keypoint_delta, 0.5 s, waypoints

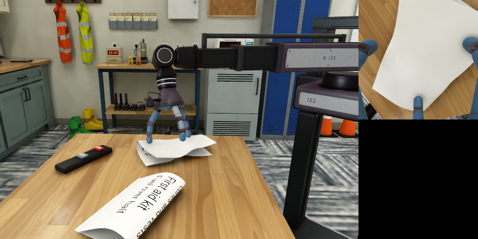R -16 307 767, 13 94 -32, -37 34 86, 133, tips 0 -71 147, 67 38 147, -66 38 147. Camera 1260, 0 31 95, 100 -1 0

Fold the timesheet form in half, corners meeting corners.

R498500505497502503502499496t500500500i500501500m501500501
